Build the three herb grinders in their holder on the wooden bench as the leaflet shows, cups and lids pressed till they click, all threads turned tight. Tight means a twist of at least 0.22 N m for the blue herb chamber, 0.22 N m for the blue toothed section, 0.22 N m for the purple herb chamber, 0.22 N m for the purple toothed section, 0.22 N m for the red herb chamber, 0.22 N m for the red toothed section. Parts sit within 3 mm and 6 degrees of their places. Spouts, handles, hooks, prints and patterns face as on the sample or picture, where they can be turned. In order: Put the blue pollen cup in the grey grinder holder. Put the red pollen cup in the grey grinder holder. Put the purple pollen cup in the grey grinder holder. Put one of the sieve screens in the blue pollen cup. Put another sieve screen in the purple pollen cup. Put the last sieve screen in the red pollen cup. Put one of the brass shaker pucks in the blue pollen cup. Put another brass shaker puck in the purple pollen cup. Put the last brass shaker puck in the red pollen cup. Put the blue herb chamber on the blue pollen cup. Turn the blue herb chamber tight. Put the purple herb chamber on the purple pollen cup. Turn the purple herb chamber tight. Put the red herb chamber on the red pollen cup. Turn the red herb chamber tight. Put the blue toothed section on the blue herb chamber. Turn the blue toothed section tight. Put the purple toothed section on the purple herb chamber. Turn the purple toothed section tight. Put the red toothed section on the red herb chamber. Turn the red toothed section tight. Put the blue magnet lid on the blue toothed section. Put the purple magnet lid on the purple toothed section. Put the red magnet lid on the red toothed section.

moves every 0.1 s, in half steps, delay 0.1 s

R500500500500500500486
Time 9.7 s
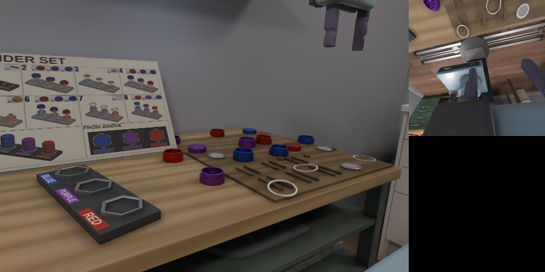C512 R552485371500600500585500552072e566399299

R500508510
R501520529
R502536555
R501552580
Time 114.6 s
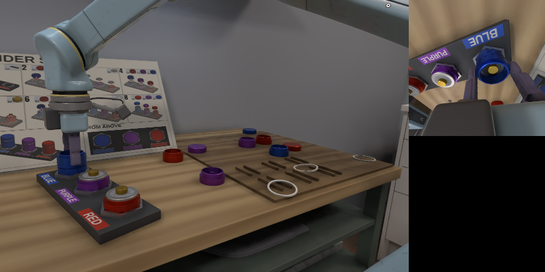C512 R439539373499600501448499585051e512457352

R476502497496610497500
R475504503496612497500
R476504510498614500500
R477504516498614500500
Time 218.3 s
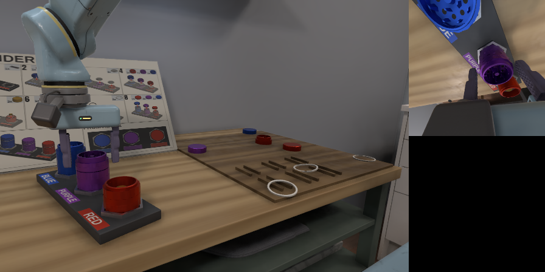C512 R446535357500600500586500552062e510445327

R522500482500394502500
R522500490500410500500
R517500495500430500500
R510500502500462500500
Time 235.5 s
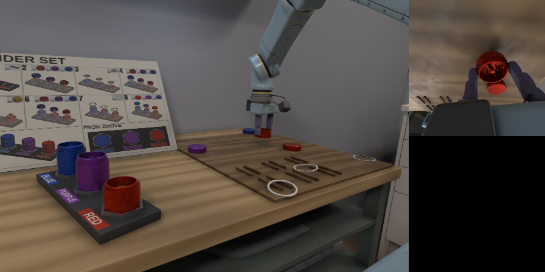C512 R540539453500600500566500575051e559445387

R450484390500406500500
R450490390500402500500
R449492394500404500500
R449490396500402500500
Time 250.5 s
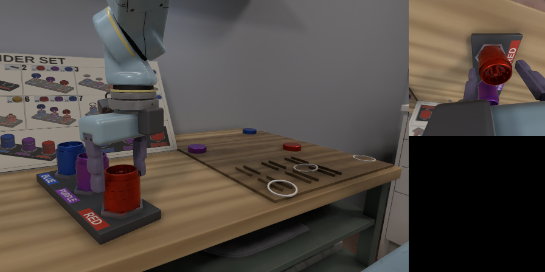C512 R474535350500600500456500410063e509448288

R471500501498388500500
R471500494500388500500
R472500488500388500500
R476500485498388500500
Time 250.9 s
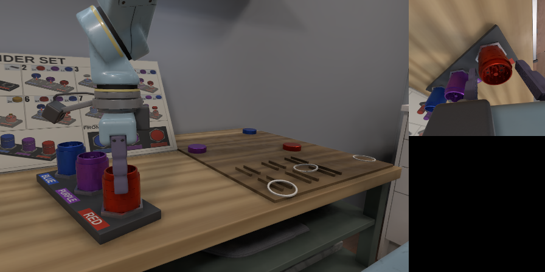C512 R468535350500600500538500408063e511441298

R481500480498388500500
R485500475500390500500
R489500471500390500500e516482521
R497500471498388500500e516482521
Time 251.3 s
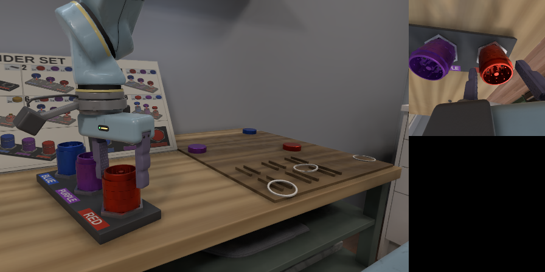C512 R463535346500600500594500467063e514436306

R503500472498388500500
R510500471500390500500
R515500474500390500500
R518498479500390502500
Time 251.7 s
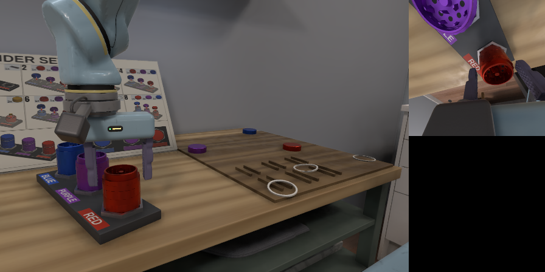C512 R464535340500600500588500548063e518432311

R521500488498402500500
R520500494500424500500
R513500498500454500500
R506498503500482500460
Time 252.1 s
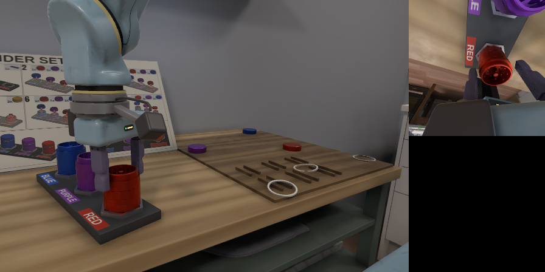C512 R468536337500600500534500594063e522428318

R501500504500498500460
R502500502500502500460
R502500500500502500460
R500500500500502500490
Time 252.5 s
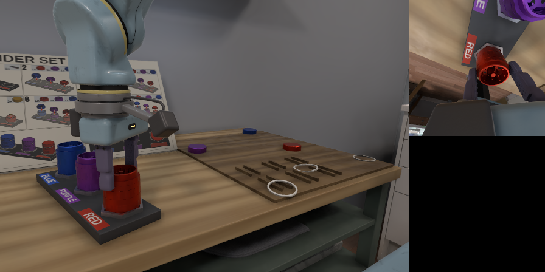C512 R469535338500600500526500597051e523427320

R500500500500502500490
R500500500500500500490
hold
hold
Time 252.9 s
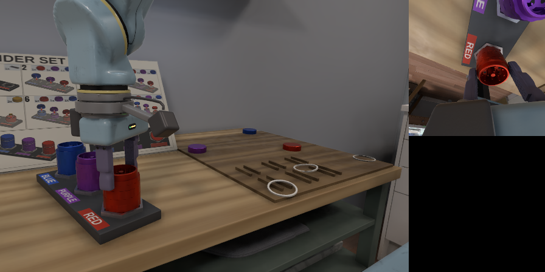C512 R469535338500600500526500597051e523427320

hold
R496500501500526500500
R491500504500552500500
R486502508500578500500
R486502511500596500500
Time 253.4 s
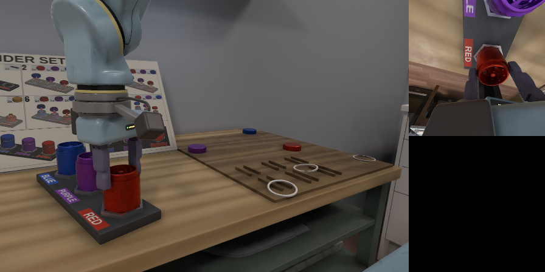C512 R467535339500600500550500587050e522428318

R485502515500604498500e477522463
R488502518500606498500e477522463
R494502521500606500500e480522468
R498502522500606500500
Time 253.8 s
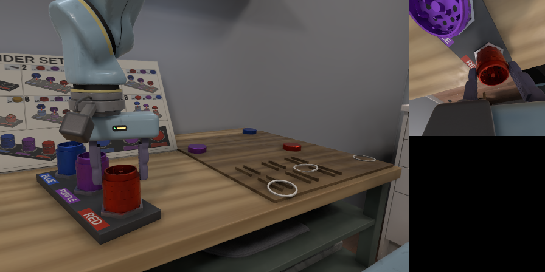C512 R464535342500600500596500527050e518432311

R502502521500604498500
R506502520500604500500
R509502518500604500500
R511502516500602498500
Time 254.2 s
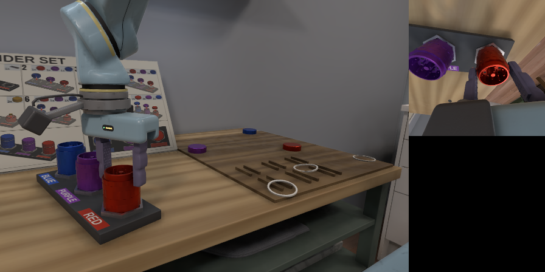C512 R465535347500600500587500451050e514436305

R512502512500590500500
R511502508500570500500
R507502505500554500500
R506502503500546500500
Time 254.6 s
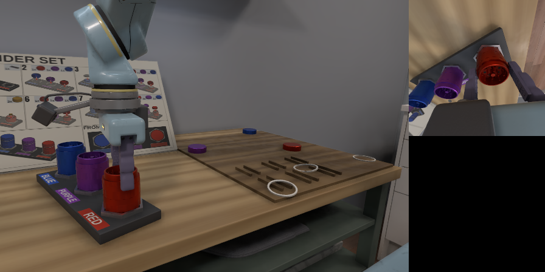C512 R468535349500600500543500410050e512440299

R506502503500542500500
R504502501500538500500e492516480
R502502500500528500500
R500502500500520500500
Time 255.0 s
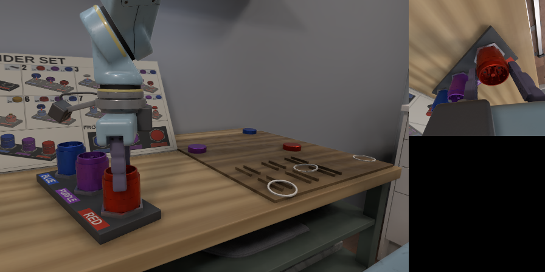C512 R470535350500600500516500401050e511442296

R500502500500516500500
R500502500500514500500
R500502500500514500500
R500502500500514500500
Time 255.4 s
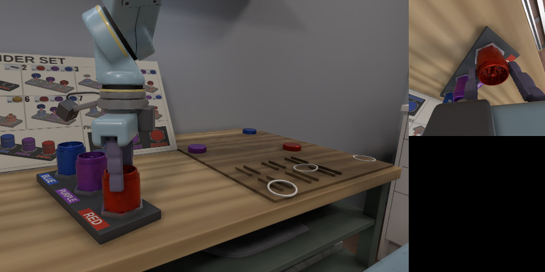C512 R471535350500600500504500400050e510443294

R500502500500514500500
R500502500500514500500
R500502500500514500500
R500502500500514500500
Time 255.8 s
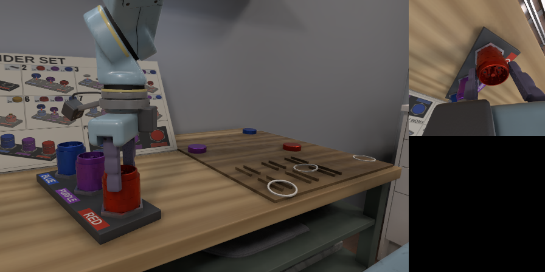C512 R471535350500600500495500400050e510444293

R500502500500514500500
R500502500500516500500
R500502500500516500500
R500500500500500500500
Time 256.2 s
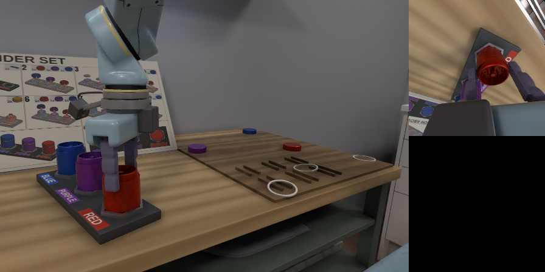C512 R472535350500600500485500401050e510445292

hold
hold
hold
hold
R498500500500498500510
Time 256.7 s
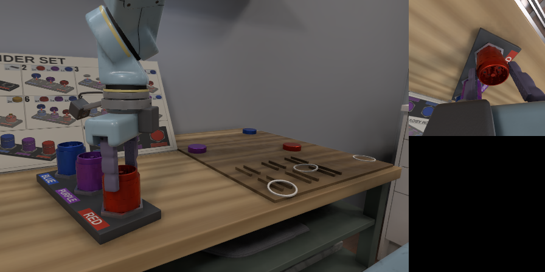C512 R472535350500600500485500401050e510445291

R500500502500498500509
R499502504
hold
hold
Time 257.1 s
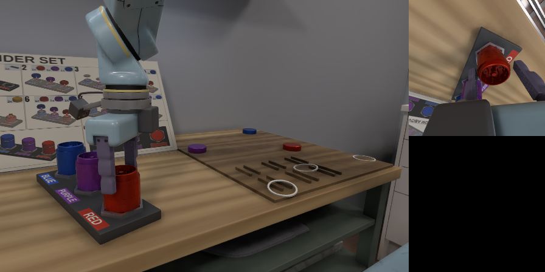C512 R472535350500600500486500401060e510445292

hold
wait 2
R502478500500498500500
R509460504500492500503
R539466518504472499500
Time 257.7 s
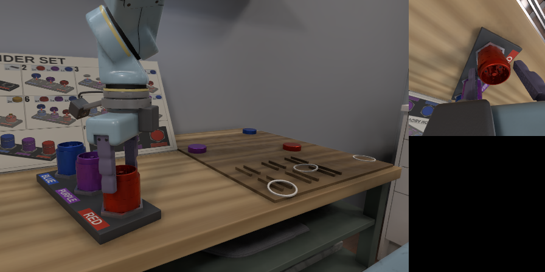C512 R472534350500600500487500401060e511444292

R570488530509448498500
R589504536509432496500
R595514535509430494500
R599518536510428492500
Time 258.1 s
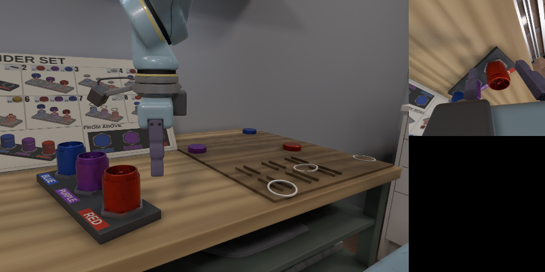C512 R485530356500600505520505402063e518433297

R601518534510428490500
R600520530510428490500
R601522528511428488500
R601520526509430487500
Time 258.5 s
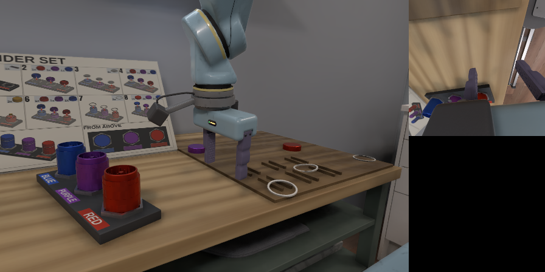C512 R506535363501599513568509428063e527423308

R593520522507436485500
R574516516506450489500
R547510509505468493500
R526504505503484494500
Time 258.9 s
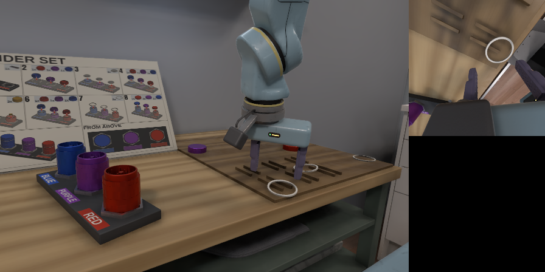C512 R525539368502598520594505467063e536417323

R508502502
hold
hold
R498512498496502499500
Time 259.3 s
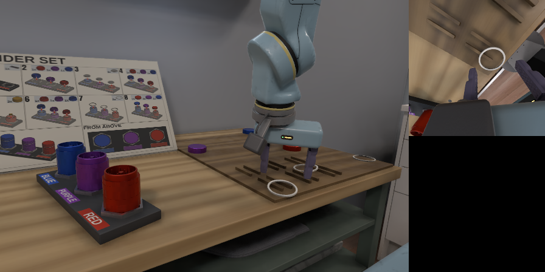C512 R529540369502598522597504474063e537417325

R498526498492500498500
R500528500492500498500
R502524500
R500520500
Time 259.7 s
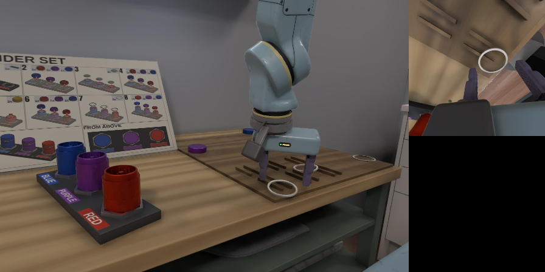C512 R529544369503598518596502474063e536419330

R502518502
hold
hold
R500500498
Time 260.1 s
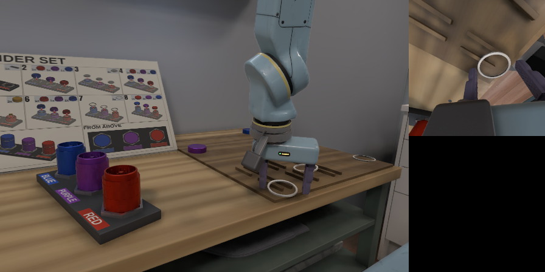C512 R529547369503598518596501474063e534421334

hold
R500500500498500500479
R502500500
R504500499
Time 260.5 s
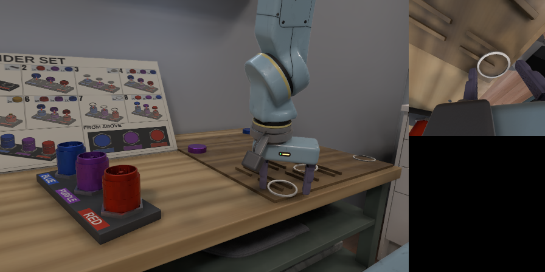C512 R529547369503598517596501474063e534421334

hold
hold
hold
hold
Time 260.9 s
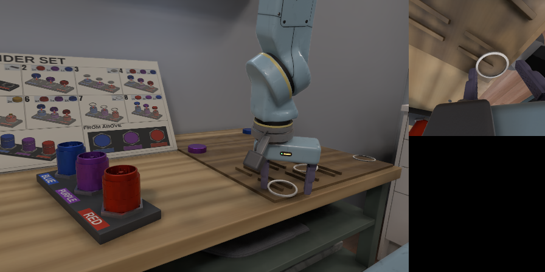C512 R529547369503599517596501474061e535421334

R500490500
R498480498
R499472494
R499470494
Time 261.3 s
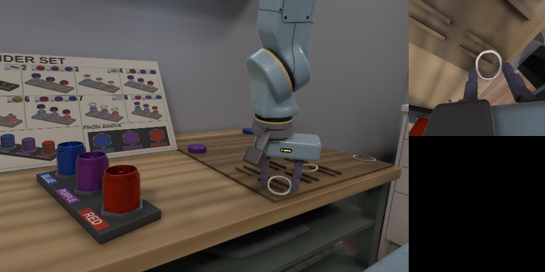C512 R529545369503599517596501474042e536420332

R498480498
R498494500
hold
hold
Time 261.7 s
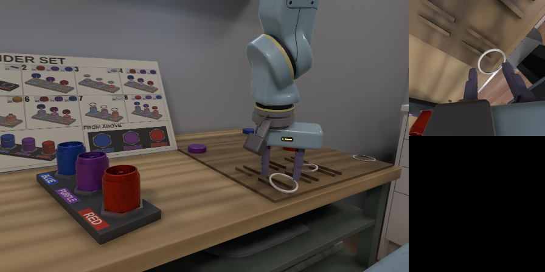C512 R529541368503599517596501474042e537417327

hold
R500500500502500500521
hold
R498500500
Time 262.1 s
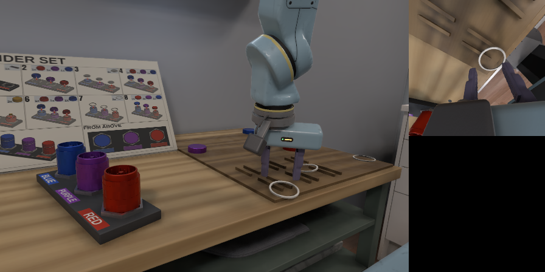C512 R529541368503598517596501474042e537417327

hold
hold
hold
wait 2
R501500504500508502500
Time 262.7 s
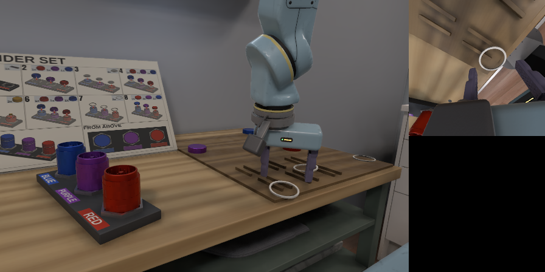C512 R529541368503598518596501474063e537417327

R500500508499516504503
R500500508500518502500
R501500506500514502500
R499500504502508502500
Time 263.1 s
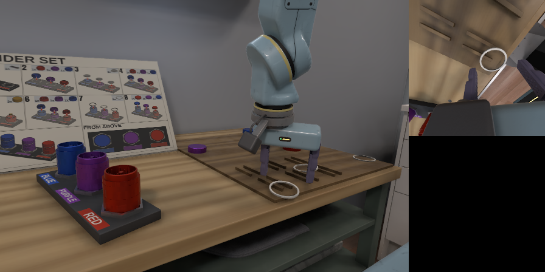C512 R529541369503599517594503465066e537418327

hold
hold
hold
hold
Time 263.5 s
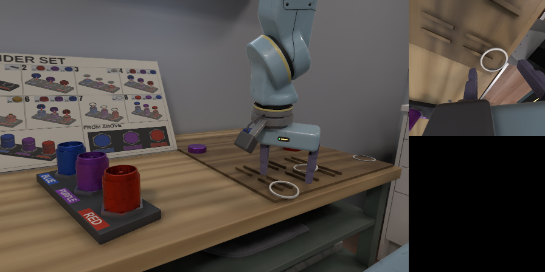C512 R529541370503598517592504462066e537418327

R502504492500484498497
R502512488500470498500
R502518490500474498500
R501522496500482500500
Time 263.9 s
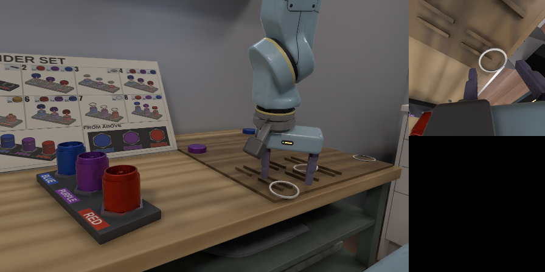C512 R529543368502598518597503474063e538418329

R500524498
R502520502500498500500
R500512500
R500504500
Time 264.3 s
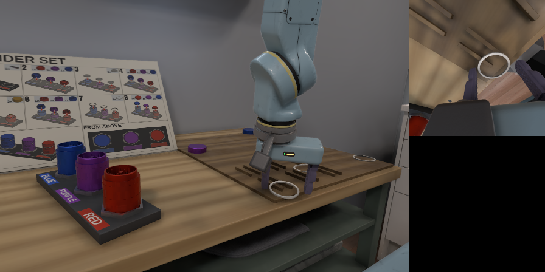C512 R529547368501598518598503480063e537420336

hold
hold
R502500500
R504500499500500500479
hold
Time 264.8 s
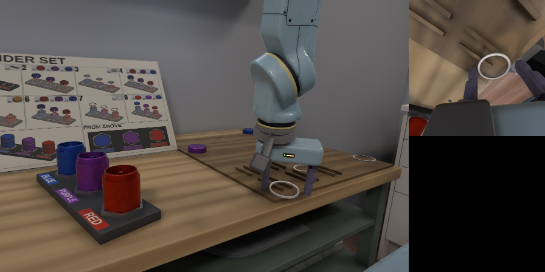C512 R529547368501598518598503480063e537420336

hold
hold
R500500500500500500496
hold
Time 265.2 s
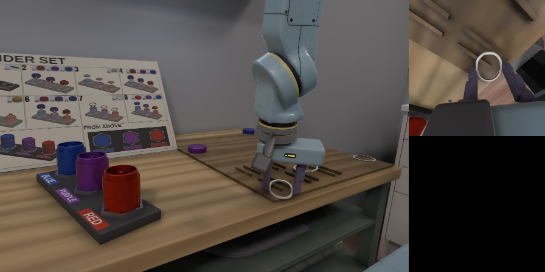C512 R530547368501598518598503480042e537420336

hold
hold
hold
hold
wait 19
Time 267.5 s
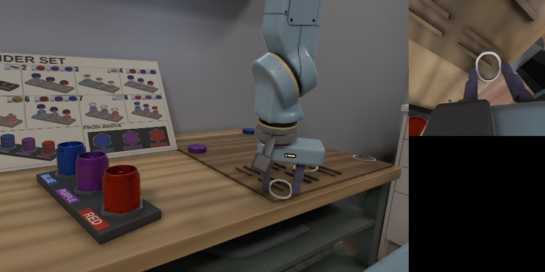C512 R530547368501598518598503480040e537420336

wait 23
R500498500
R500490498
R501480496
R499472496
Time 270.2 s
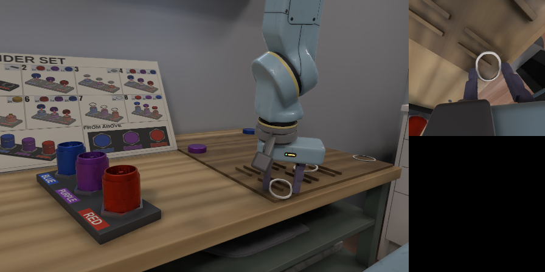C512 R530547368501598518598503480040e538419335

R499470496
R499480496
hold
hold
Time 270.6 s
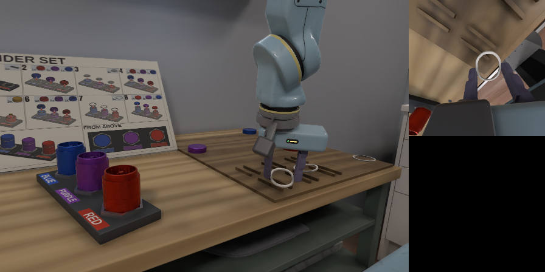C512 R530541367501598518598503480040e540416329

hold
hold
R479496504
R452490507498500500500
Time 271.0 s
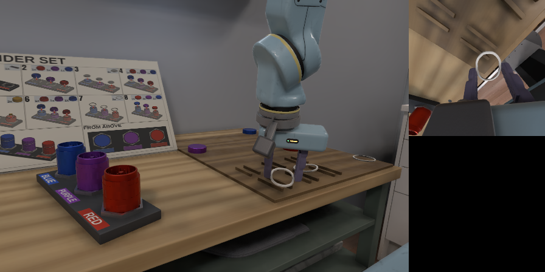C512 R530541367501598518598503480040e540416329

R418484511496500501500
R395480514494500501500
R381478516494500501500
R379478515494500501500
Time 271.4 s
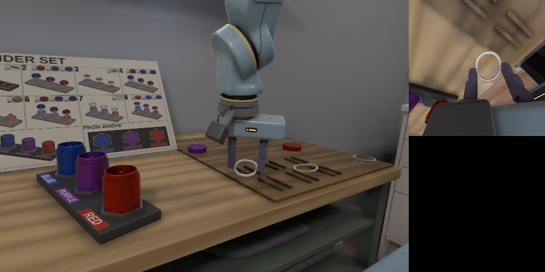C512 R511537369501599515598502480040e533420322

R378476517493500503500
R377476517493500503500
R377478517493500503500e453546501
R377478517493500503500
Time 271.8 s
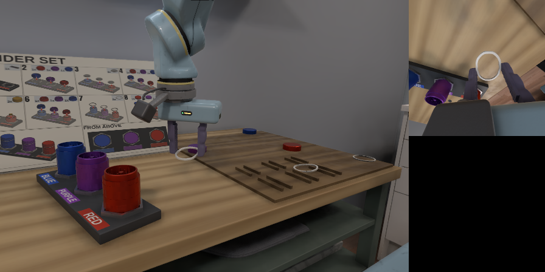C512 R484531372500599510598502479040e523427319

R377478517494498501500
R380476518494498501500
R387478517493500503500
R395480514493500503500
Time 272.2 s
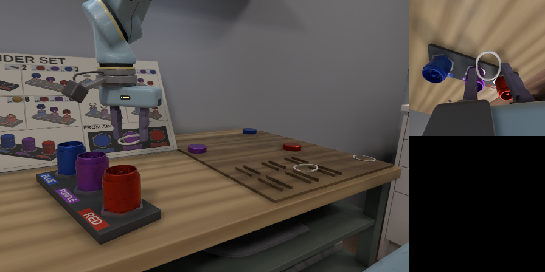C512 R458526375500600505598501480040e513440322

R412486511495500503500
R426490512495500503500
R435492510
R439494511498500502500
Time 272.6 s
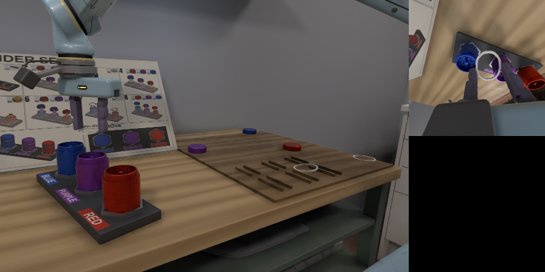C512 R440523378499600502598501480040e505454330

R447504508498500502500
R460518506498500502500
R477518504498500502500
R489510502
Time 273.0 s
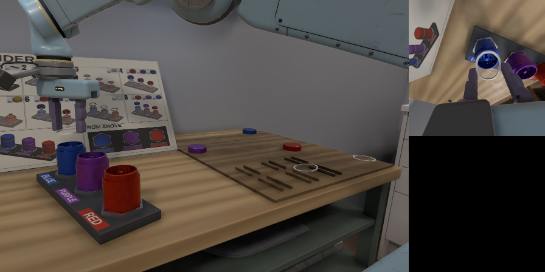C512 R430525379499600500598501479040e501469339

hold
hold
R500510498
R499520496
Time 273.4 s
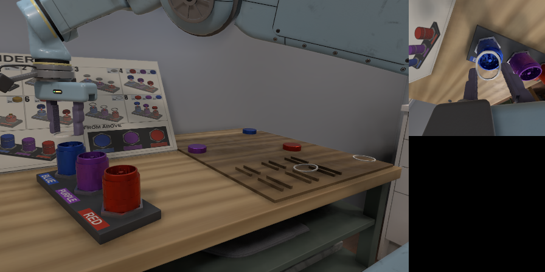C512 R429526379499600500598501479040e501472341

R498522498
R500516500
R500508500
R498502498500500500516
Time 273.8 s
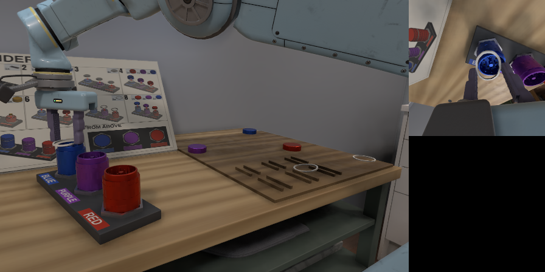C512 R429530378499600500598501479040e500473340

hold
hold
hold
hold
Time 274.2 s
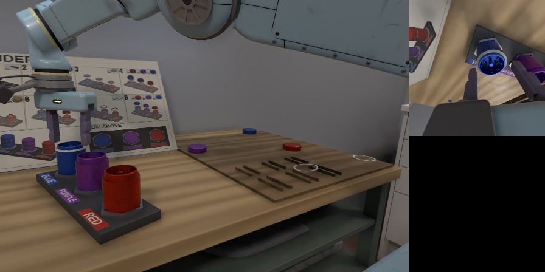C512 R429530378499600500598501479056e500473340

hold
R502476500
R507454503500500500506
R531446508500506498500
